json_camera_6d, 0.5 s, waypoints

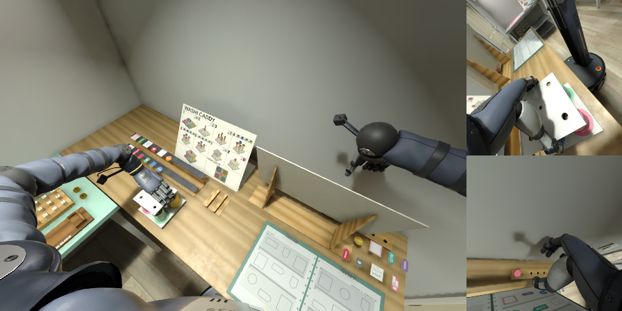R 396 41 585, 0 64 77, 89 -36 30, 53, tips 15 12 124, 24 81 126, 6 80 126, -10 40 66, -21 39 60. L -325 172 763, 1 64 77, -83 -43 37, 96, tips 17 22 117, 21 -120 115, 4 -115 121, -13 -117 116, -28 -109 99. Base. Head 12 50. Camera 798, 0 -64 -77
{"right": {"position": [0.396, 0.041, 0.585], "rotation": [-0.464, -0.680, 0.568, 0.886, -0.357, 0.297], "gripper": 0.053, "thumb": [0.015, 0.012, 0.124], "index": [0.024, 0.081, 0.126], "middle": [0.006, 0.080, 0.126], "ring": [-0.010, 0.040, 0.066], "little": [-0.021, 0.039, 0.060]}, "left": {"position": [-0.325, 0.172, 0.763], "rotation": [-0.562, 0.641, -0.523, -0.827, -0.426, 0.367], "gripper": 0.096, "thumb": [0.017, 0.022, 0.117], "index": [0.021, -0.120, 0.115], "middle": [0.004, -0.115, 0.121], "ring": [-0.013, -0.117, 0.116], "little": [-0.028, -0.109, 0.099]}, "base": [0.000, 0.000, 0.000], "head": [0.208, 0.872]}

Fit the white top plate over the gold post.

{"right": {"position": [0.396, 0.041, 0.585], "rotation": [-0.464, -0.680, 0.568, 0.886, -0.357, 0.297], "gripper": 0.054, "thumb": [0.014, 0.012, 0.124], "index": [0.024, 0.081, 0.126], "middle": [0.006, 0.080, 0.126], "ring": [-0.010, 0.040, 0.066], "little": [-0.021, 0.039, 0.060]}, "left": {"position": [-0.325, 0.183, 0.775], "rotation": [-0.564, 0.640, -0.522, -0.826, -0.427, 0.369], "gripper": 0.096, "thumb": [0.013, 0.019, 0.118], "index": [0.022, -0.115, 0.118], "middle": [0.004, -0.109, 0.122], "ring": [-0.012, -0.110, 0.119], "little": [-0.028, -0.109, 0.099]}, "base": [0.000, 0.000, 0.000], "head": [0.208, 0.872]}
